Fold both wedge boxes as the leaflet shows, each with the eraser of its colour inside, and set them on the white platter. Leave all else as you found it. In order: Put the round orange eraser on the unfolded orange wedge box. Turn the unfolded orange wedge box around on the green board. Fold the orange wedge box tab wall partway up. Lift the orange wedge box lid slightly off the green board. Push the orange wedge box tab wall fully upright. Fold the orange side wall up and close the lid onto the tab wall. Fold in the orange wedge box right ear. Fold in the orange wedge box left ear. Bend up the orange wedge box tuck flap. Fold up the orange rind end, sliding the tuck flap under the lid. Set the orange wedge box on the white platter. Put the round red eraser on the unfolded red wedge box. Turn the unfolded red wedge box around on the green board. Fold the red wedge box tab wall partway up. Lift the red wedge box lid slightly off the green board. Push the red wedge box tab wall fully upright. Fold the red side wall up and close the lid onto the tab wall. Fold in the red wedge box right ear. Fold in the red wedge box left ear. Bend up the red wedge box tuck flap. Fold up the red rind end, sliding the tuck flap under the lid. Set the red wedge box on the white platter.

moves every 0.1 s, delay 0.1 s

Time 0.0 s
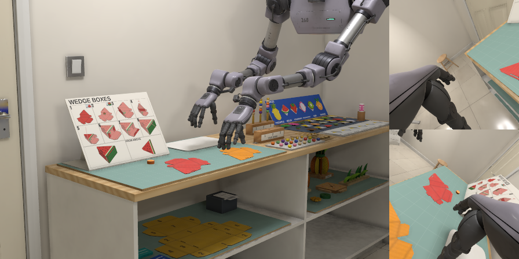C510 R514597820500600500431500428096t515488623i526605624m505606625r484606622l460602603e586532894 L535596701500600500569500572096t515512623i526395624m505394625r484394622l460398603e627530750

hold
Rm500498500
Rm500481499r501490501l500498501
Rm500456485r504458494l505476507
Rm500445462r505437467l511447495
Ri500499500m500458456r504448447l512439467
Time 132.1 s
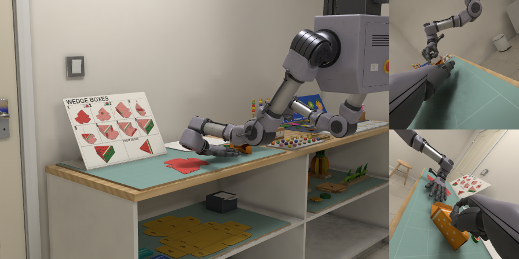C510 R568616821466593487412464468000t533578595i526610621m505540564r489537559l473536554e654592774 L531637775528593525431537438029t556396574i530357597m505347602r480356598l456379587e559586700

R512501491500505501500 L500483509498503502500
R506500496 L502484520497505503500
L503486525497506503500
L503489522498505503500
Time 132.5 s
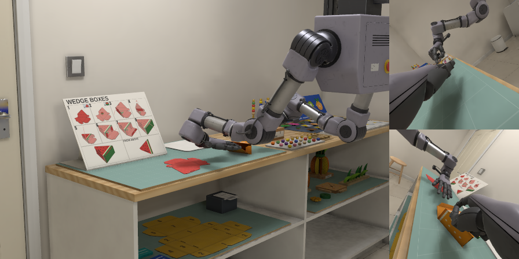C510 R573617817464593490411463474000t533578595i526610621m505540564r489537559l473536554e660595769 L531630778526594522428534439029t556396574i530357597m505347602r480356598l456379587e558584704

R500500499500500500500 L502494513499503502500
R500501498 L502498505499502501500
L501500501
hold
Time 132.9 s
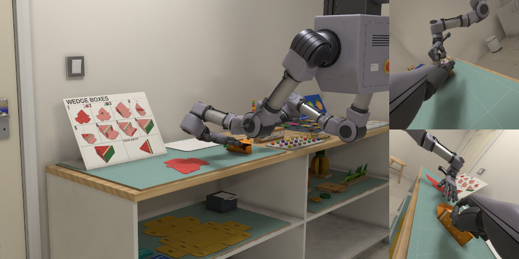C510 R573617817464593490411463474000t533578595i526610621m505540564r489537559l473536554e660595768 L531627784525595518424531443029t556396574i530357597m505347602r480356598l456379587e558580712

hold
hold
hold
L499500499
hold
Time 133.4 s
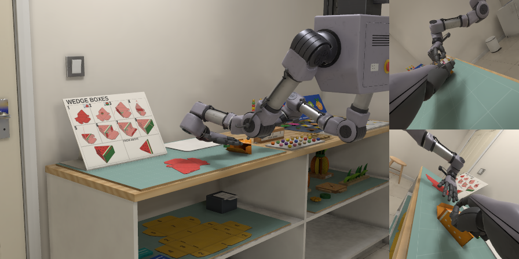C510 R573617817464593490411463474000t533578595i526610621m505540564r489537559l473536554e660595768 L531627784525595518424531443029t556396574i530357597m505347602r480356598l456379587e558580712

hold
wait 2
L501500499500499500500 B500502498
R500500500500499500500 L501500498 B501504495
R499500498500498500500 L501500495500498500500 B503507491
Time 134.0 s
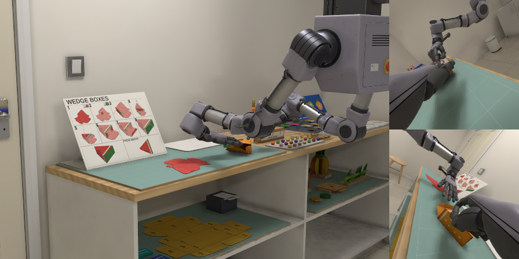C510 R573617817464593490411463474000t533578595i526610621m505540564r489537559l473536554e660595768 L531627784525595518424531443029t556396574i530357597m505347602r480356598l456379587e558580711

R498500498500497500500 L501500494500497500500 B504509488
R498500498500497500500 L502500494500497500500 B504512485
R499500498500497500500 L503500493500497500500 B504513483
R499500497500496500500 L504500492500497500500 B505514482
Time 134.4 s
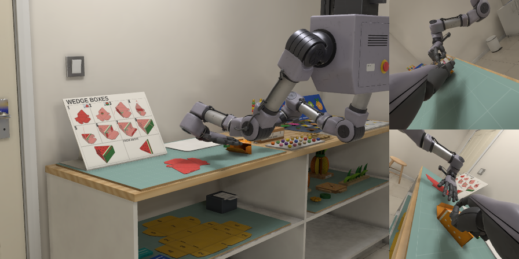C510 R573617817464593490411463474000t533578595i526610621m505540564r489537559l473536554e657594766 L531627784525595518424531443029t556396574i530357597m505347602r480356598l456379587e556584708

R499500498500496500500 L504500492500496500500 B505514481
R498500499500497500500 L502500493500496500500 B505514482
R499500498500497500500 L502500493500497500500 B504512484
R499500498500497500500 L503501493500497500500 B503511486
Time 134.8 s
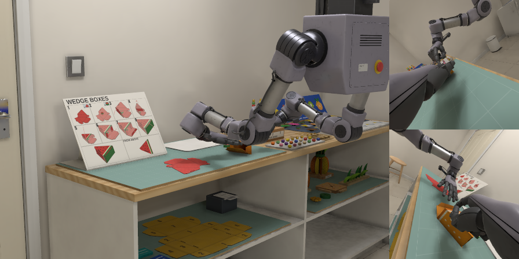C510 R573617817464593490411463475000t533578595i526610621m505540564r489537559l473536554e654594764 L531627784525595518424530442029t556396574i530357597m505347602r480356598l456379587e553587706

R500500499500498500500 L502500495 B503508489
R500500499500498500500 L502501497500499500500 B502506492
L500500499
hold
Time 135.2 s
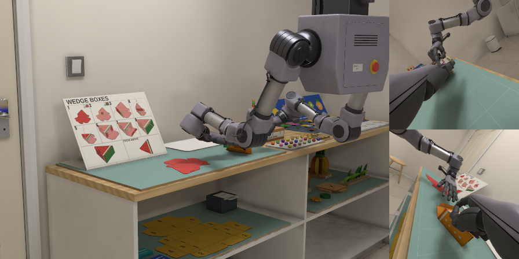C510 R573617817464593490411462474000t533578595i526610621m505540564r489537559l473536554e652594763 L531627784524595518424530443029t556396574i530357597m505347602r480356598l456379587e552588704

L501500499
hold
hold
R500501500
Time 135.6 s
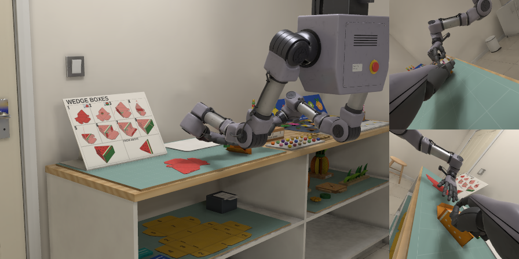C510 R573617817464593490411463474000t533578595i526610621m505540564r489537559l473536554e652594763 L531627784524595518424530443029t556396574i530357597m505347602r480356598l456379587e552589704

R501505501500501500500 L500499501
R502509502 L500500503501501499500
R501510501500501500500 L504505507
R500509501 L508511511502501498500
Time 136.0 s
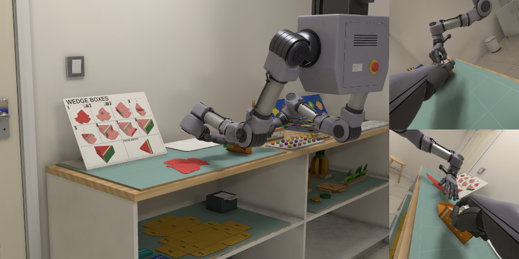C510 R573619817464593490411463475000t533578595i526610621m505540564r489537559l473536554e653594763 L531627784525595518424531444029t556396574i530357597m505347602r480356598l456379587e552588705

R500509500 L512515514503500496500
R501508500 L512517515503500496500
R500506499 L510516513502500497500
R500505499i500496502 L508516510502500497500
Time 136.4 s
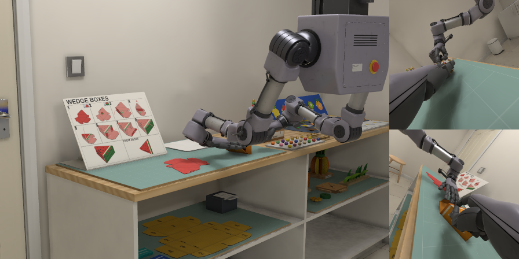C510 R573622818463592490411462475000t533578595i527614620m505540564r489537559l473536554e653594763 L536634791530593522425537445029t556396574i530357597m505347602r480356598l456379587e553587709

Ri499494502 L506514508502500498500
L506512508502500499500l500499498
Ri499493503 L507507509501500499500
L507504508
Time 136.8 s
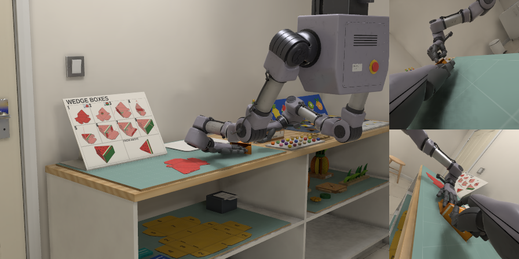C510 R573622818462592490411461475000t533578595i527614620m505540564r489537559l473536554e654594763 L540639795533591524426541446029t556396574i530357597m505347602r480356598l456380588e553584713

R498504496502501500500i499493503 L505501505
R497504494503502502500i499491503 Li500499499
R496506491504503502500 L500501499i500499498l499497496
R495506491505503502500i499492503 L499501498500500500500
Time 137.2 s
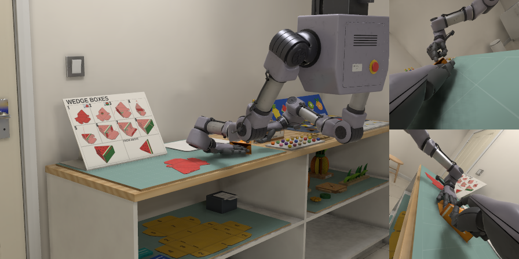C510 R572622817459591493412458476000t533578595i527612620m505540564r489537559l473536554e654595761 L541639797533591524426541446029t556396574i530357597m505347602r480356598l456381589e553584715

R495508491506503503500i499492503 L498501498501500499500l499497495
R496509491506503503500i499491503 L498502497i500501500l499497495
R497509492505503502500i499490504 Lm500500501l499497494
R497509493505503501500 L499502498500500500500i500501501m500501502l499497494
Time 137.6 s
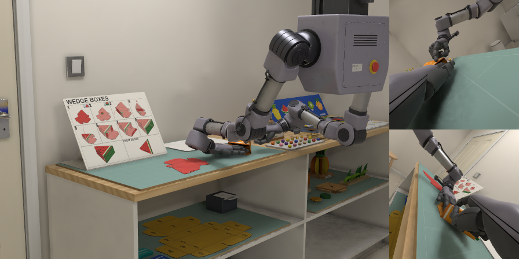C510 R570623814452588501415453477000t533578595i527614620m505540564r489537559l473536554e655596754 L540640796534590525427543447030t556396574i530357596m505345599r480356598l456380588e552584714

R499508496503502500500 L497501496l499496493
R500506498i499486505 L493499493499500501500m500503504l499496492
L491498491498500502500i500499500m500503504l499497495
Ri498485505 L491497491498500502500l500500499
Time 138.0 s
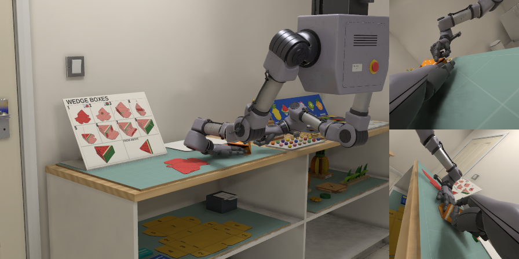C510 R569623812449586504416451477000t533578595i527615619m505540564r489537559l473536554e656597750 L537640793534591525426542447029t556396574i530357597m505346602r480356598l455376581e551584712

Ri498484505 L492498491498500502500m500501500l501502503
Ri498483506 L492500491498499502500m500500499l501502504
Ri498483506 L494503492499500502500
Ri498482506 L496505494499500501500
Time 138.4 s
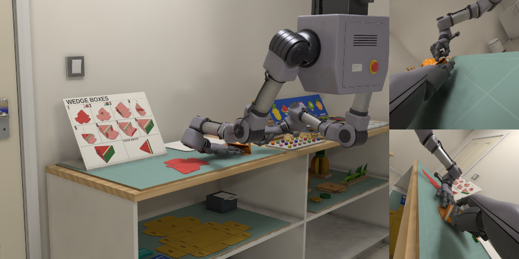C510 R569623812449586504416451477000t533578595i527614620m505540564r489537559l473536554e656597751 L534639790531592523426539445029t556396574i530357597m505347602r480356598l455377584e550585710

L499507497499500501500i500500499
R502506499501501498500 L500507499i500500499
R500509496503502500500i498482505 L501506500i500501501m500501502
R498513493505503502500i498482505 Lm500501502
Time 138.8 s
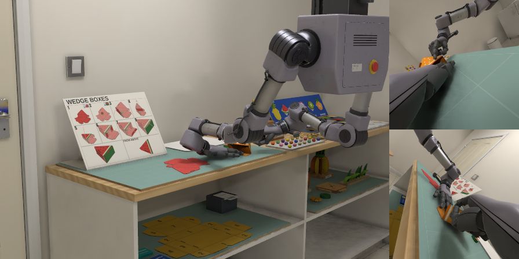C510 R569623812448585505416451477000t533578595i527613620m505540564r489537559l473536554e656597750 L533641789531593523425538445031t556396574i531355594m505345600r480354596l456377585e550585709

R498515491507504503500i498481505 Li500501502l501503503
R499516492507505503500i498480505 Li500503503m500503503l501503502
R499516493507506504500i498478506 Li500504504l500502501
R500516495506505503500 Li499504504m500503504l500500499
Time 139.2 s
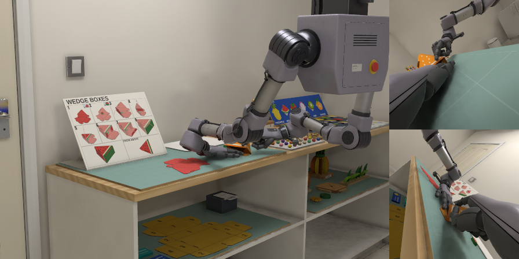C510 R566626809441580515420445477000t533578595i527615619m505540564r489537559l473536554e657598743 L533642789531592523425539446031t556396574i531355595m505345600r480354596l456379586e549585710

R501515496505505502500i498477506 L501503499i500503504m500503504r500502503l500501501
R502514498505505502500i498476507 Lm500504505l500500501
R503512499 Lm500503504l500500501
Ri497475507 Li499504505m500503504r500502502
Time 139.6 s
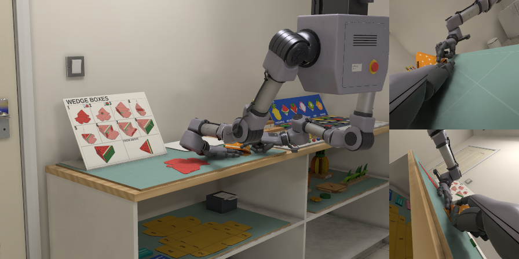C510 R565629807436574523423440478000t533578595i527616619m505540564r489537559l473536554e658598737 L533641789531592523425539446031t556396574i530355595m505345600r480354597l456378586e549585710

R505508503i497474507 Lm500503503r500503503l500500499
Ri497473507 Li499505505m500504504r500502502
Ri497472507 Li499505505m500504504
R505506504500500497500 Li499505505m500505505r500503503l500499500
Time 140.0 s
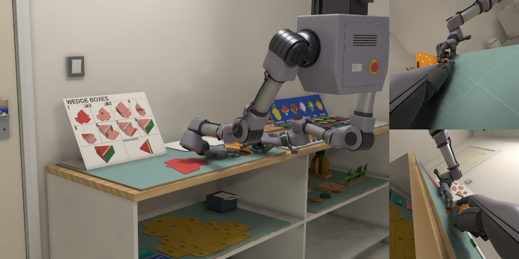C510 R565629807436574524423440478000t533578595i527616619m505540564r489537559l473536554e658598737 L533641789531592523425539446030t556396574i530356596m505346601r480355597l456378585e549585710

R506502506498499494500i497471508 Li499505506l500500501
R508499507496497492500i497471507 Ll500500501
R508496508495497491500i497470508 Lm500505505
R506491506495497491500i497469507
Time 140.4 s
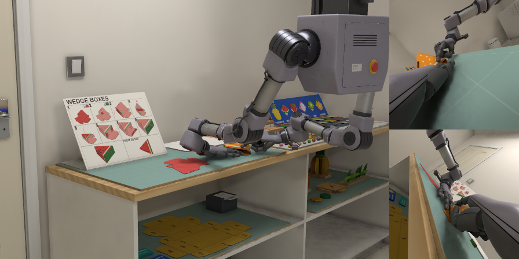C510 R566627808439577518421443477000t533578595i527614619m505540564r489537559l473536554e657598739 L533641789531592523425539446030t556396574i530356597m505346601r480355597l456378585e549585710

R502480500495497492500i497468507 Lm500505505
R501476499495497493500i497471505 L501502498m500506506
R503482505495498493500i498476502 L501498498499500501500
R507488514494497493500 L501494498m500506506
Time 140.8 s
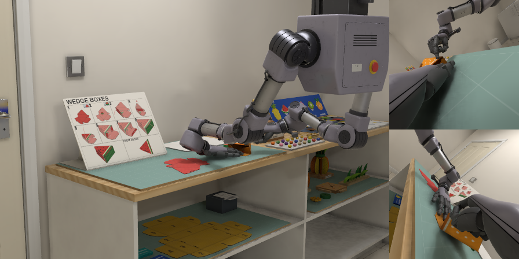C510 R566619808446584510417449477000t533578595i524587626m505540564r489537559l473536554e653597742 L534641789531592523425539446028t556396574i530358598m505348603r480356598l456378586e549585710

R510487523492495491500i500496500 L500490498498500501500m500505505r500500499
R512485529491494490500i500501500 L500488499497500501500m500503503r500498498
R511484530491494490500i502516499 L500487501494500503500i500498498m500497498
R509490524493496492500i502520497 L501486502490501505500i500496496m500495496
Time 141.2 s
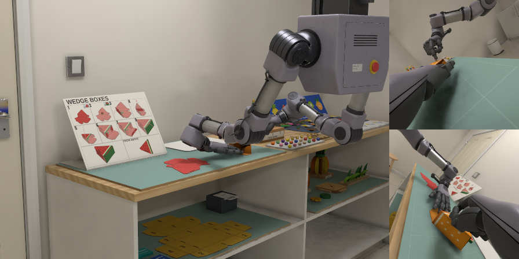C510 R571614818457590497412458476000t533577595i524584626m505540564r489537559l473536554e653595758 L534637788530593521425537445024t556396574i530361601m505353608r480356598l456378586e550586709

R506501515495497494500i502518497 L502484501487502507500m500495495
R503513506i501512497 L502483501486502507500m500497497
R500518501i501509497 L502485501488502507500m500498498
R500518500 L503489502491501505500i500500499
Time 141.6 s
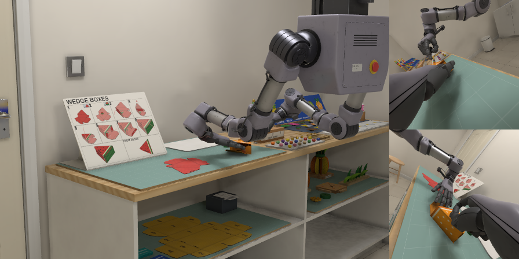C510 R573616823464593490411463475000t533578595i526607623m505540564r489537559l473536554e652592769 L534629788521598501421517441029t556396574i530357598m505347602r480355598l456378586e555584716

R500515500 L505496505495501503500
R500513500 L507502508
R500511500 L507505510
R500509499 L507504510500500500500m500499499
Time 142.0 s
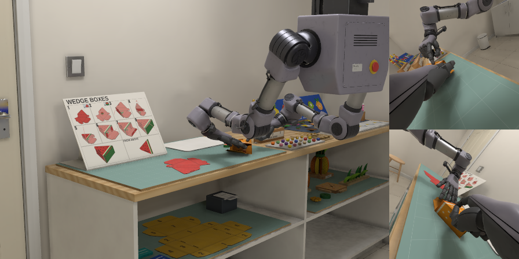C510 R573621823464593490411462475000t533578595i526610621m505540564r489537559l473536554e652592768 L536629790518598496420512441029t556396574i530357597m505347602r480355598l456378586e557582719

R500507499i500499501 L508504510m500500499
R500505499i500498501 L507504507l501503503
Lm500501500l500500499
Ri500496502 L499498500l500502501
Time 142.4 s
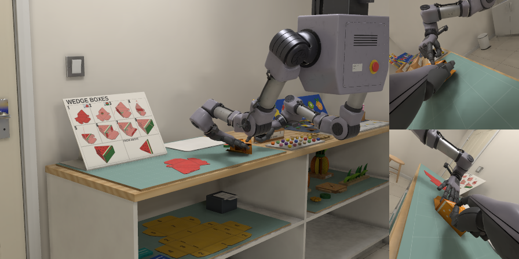C510 R573622823462592490411461475000t533578595i527614620m505540564r489537559l473536554e653592768 L539631794518598496420513441029t556396574i530357597m505347602r480355598l456380588e558580722

L495494494l500498497
Ri499495502 L491491489
Ri499493503 L489491485502500500500l500499500
L486491484505499500500m500501502l500499500
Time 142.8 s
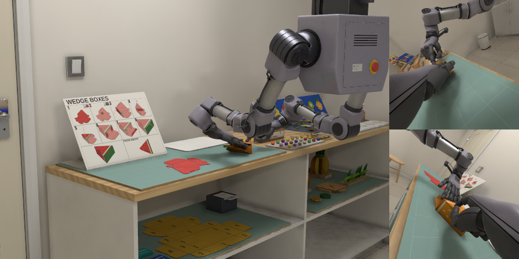C510 R573622823462592490411461475000t533578595i527614620m505540564r489537559l473536554e653592768 L536628791518598497420513441029t556396574i530357597m505347602r480355598l456378585e557581721

Ri499493503 L482492481509498500500m500499500
Ri499492503 L481497479511498499500
Ri499491503 L482508479512499495500l500499498
L486518483511500491500
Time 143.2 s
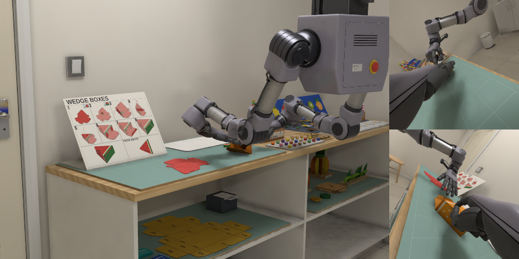C510 R573622823462592490411461475000t533578595i527613620m505540564r489537559l473536554e653592768 L530625784519598511421521442029t556396574i530357597m505346602r480355598l456378585e554586710

Ri499491503 L490525487509500490500m500501500l500500499
L495529493506499492500l500501501
Ri499491504 L501529500503499496500
L506522507
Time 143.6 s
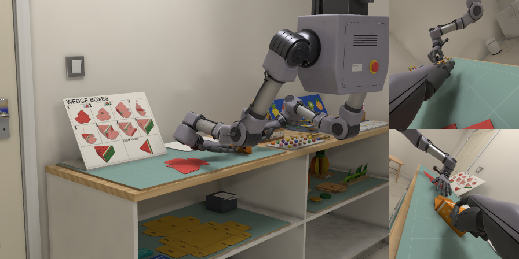C510 R572622823462592490411461475000t533578595i527612621m505540564r489537559l473536554e653592768 L527637780530593522425537445029t556396574i530357597m505347602r480355598l456378585e546587702

Ri499490504 L510511511
Ri499492503 L510503513
L509500512
L507500510
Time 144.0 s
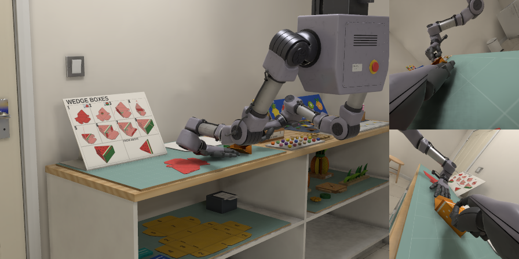C510 R573622823462592490412460475000t533578595i527612621m505540564r489537559l473536554e653592768 L530640785530593522425537445029t556396574i530357597m505347602r480355598l456378585e548586706

L505498506
Ri499491503 L504496505
L504495504m500501502
L504493505
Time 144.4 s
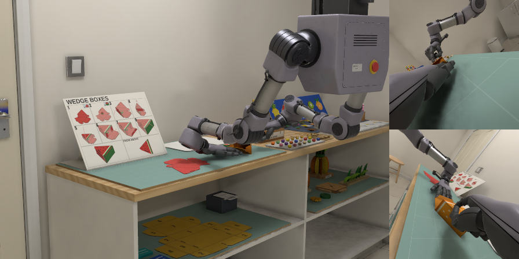C510 R572622823462592490412460475000t533578595i527612621m505540564r489537559l473536554e653592768 L532639788530593522425537445028t556396574i530357597m505349603r480357599l456378585e550586708

Ri499490503 L505492506
L506491508m500497497r500497496
Ri499490503 L508490510
R501506498500500497500i499490502 L507490510502500500500
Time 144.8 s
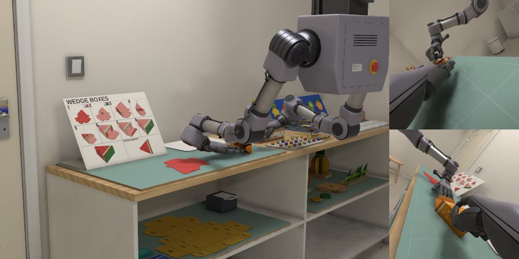C510 R572621824461592490412460476000t533578595i526610621m505540564r489537559l473536554e653592769 L534637790530593521425536444026t556396574i530357597m505352608r480360602l456378585e551586709

Ri499491502 L504491508505499502500
Ri499492502 L501491506508498505500m500492492r499494494
Ri499491502 L498490506511496508500m500491490r499493493
R501507497i499490503 L495492502513495510500m500494492r500498498
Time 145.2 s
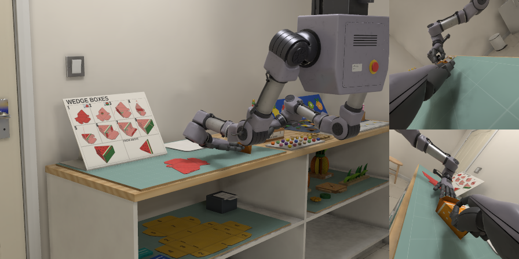C510 R572621824461592490411460476000t533578595i526609621m505540564r489537559l473536554e653592769 L534633794522593531424536446029t556396574i530357597m505348604r480354596l456378585e555588707

L496492501515495510500m500494492r500501501
L496492502515495510500m500493491
L497493502512495508500m500495493r500501501
L498494502509496506500m500496494
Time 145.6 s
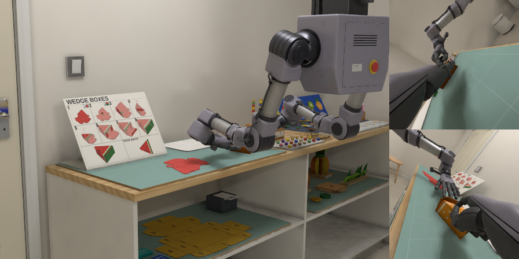C510 R572622824462592490411460477000t533578595i526610621m505540564r489537559l473536554e653592769 L531630795507587548423536447031t556396574i530357597m505343598r480355597l456378585e559591702

Ri499489504 L500493502506498504500m500497496
L502494502i500501501m500503504
L504497504m500505507
Ri499491504 L505503505499500499500m500505507
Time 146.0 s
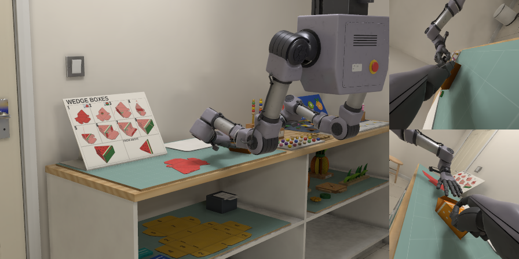C510 R572622824462592490411460477000t533578595i526610621m505540564r489537559l473536554e653592768 L531627797502584554423536448030t556396574i530358597m505345601r480355597l456378585e562593700

L504507504498501497500i500499500
L503510501496503494500
Ri499490503 L501511499493504491500
Ri499489503 L501511498492505489500
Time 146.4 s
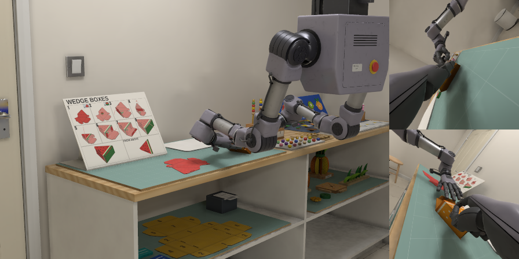C510 R572622824462592490411460476000t533578595i526611622m505540564r489537559l473536554e653592769 L533631798511586549424539448030t556396574i530357597m505346602r480355597l456378585e558591703

L501511498491507487500
Ri499492503 L501511498491507487500
Ri499491503 L500510498492507488500
L500506497492506491500
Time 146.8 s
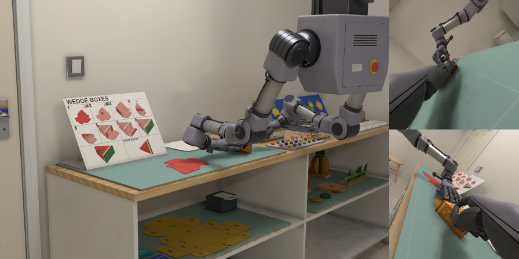C510 R572622824462592490411460476000t533578595i526611622m505540564r489537559l473536554e653592768 L534635798531588537427547451030t556396574i530357597m505346602r480355597l456378585e549584711

L498497495492504496500i500499499
Ri499492502 L496488493493502501500i500500499
Ri499492502 L495483491492502504500i500500499
R502504497i499491502 L494483489492501505500
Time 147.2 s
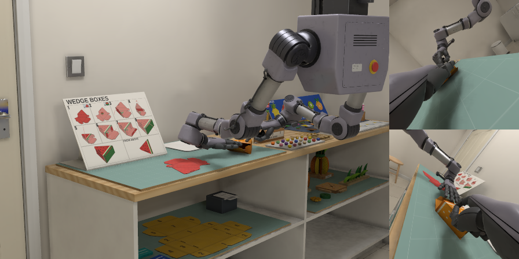C510 R572622824462592490411460476000t533578595i527611621m505540564r489537559l473536554e653592768 L533632795534590528426544449030t556396574i530357597m505346602r480355597l456378585e547582713

R501500498 L493488483i500500501
R501497498 L493497476498499501500i500500501
R502495498i499491503 L491504472499498500500
R499493499 L491509475
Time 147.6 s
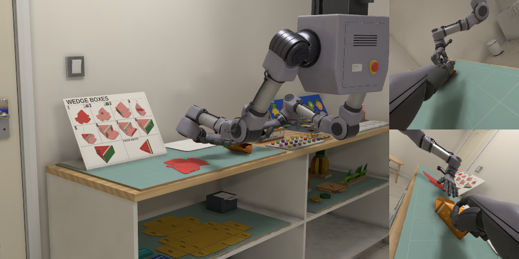C510 R572620823463592490411461476000t533578595i526606622m505540564r489537559l473536554e653592768 L529628787530593522424537446030t556396574i530356597m505346602r480355597l456378585e548585709

R493492500 L491516479500499500500
R487492500501500499500i500501500 L494519486
R485493500501500498500i501507498 L498520495
R487495500i501509497 L501517501
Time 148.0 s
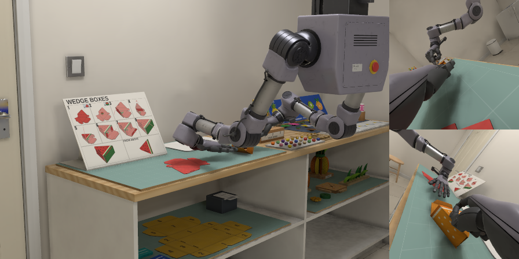C510 R569617823464593490410463476000t533578595i526602624m505540564r489537559l473536554e650592768 L526635780530593522425538445030t556396574i530357597m505346602r480355597l456378585e546587701

L502509503
hold
R500500500
hold
